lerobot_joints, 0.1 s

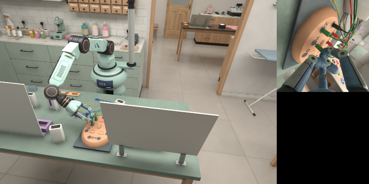R joints 10 57 62 55 75 -124, 625 85 85, 1 78 -62, 2 62 78, 14, tips 0 28 101, 7 4 144, -8 3 144. Torso joints 284. Base. Camera 1332 417 755, -84 -8 -54, -12 99 4
{"j1.pos": 9.8, "j2.pos": 57.4, "j3.pos": 62.1, "j4.pos": 54.7, "j5.pos": 74.6, "j6.pos": -124.3, "grip.pos": 10, "thumb_x.pos": 0.0, "thumb_y.pos": 28.5, "thumb_z.pos": 101.3, "index_x.pos": 7.3, "index_y.pos": 3.6, "index_z.pos": 143.5, "middle_x.pos": -8.1, "middle_y.pos": 3.4, "middle_z.pos": 143.8, "t1.pos": 284.3, "forward.pos": 0.0, "left.pos": 0.0, "turn_left.pos": 0.0}

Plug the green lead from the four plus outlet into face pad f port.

{"j1.pos": 9.9, "j2.pos": 57.4, "j3.pos": 62.3, "j4.pos": 54.8, "j5.pos": 74.4, "j6.pos": -124.6, "grip.pos": 0, "thumb_x.pos": 0.0, "thumb_y.pos": 28.4, "thumb_z.pos": 102.1, "index_x.pos": -2.7, "index_y.pos": 3.0, "index_z.pos": 138.0, "middle_x.pos": 1.8, "middle_y.pos": 2.0, "middle_z.pos": 138.5, "t1.pos": 284.4, "forward.pos": -0.1, "left.pos": 0.1, "turn_left.pos": 0.0}
